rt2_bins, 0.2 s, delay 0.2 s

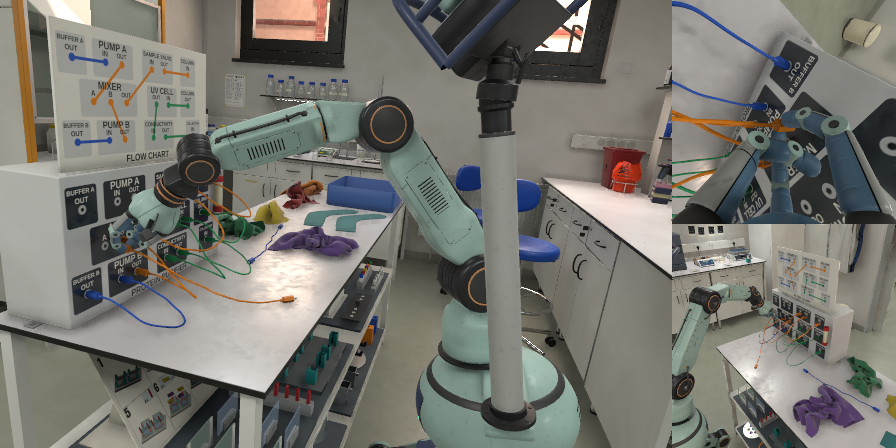R 639 242 154, 65 3 -76, 76 2 65, 18, tips 0 28 102, 11 -1 141, -12 -1 141. Base. Camera 10 928 455, 27 -93 -25, -95 -29 8

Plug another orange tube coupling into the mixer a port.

0 128 128 128 128 128 128 248 128 128 128 128 128 128 128 128 128 128 128 128
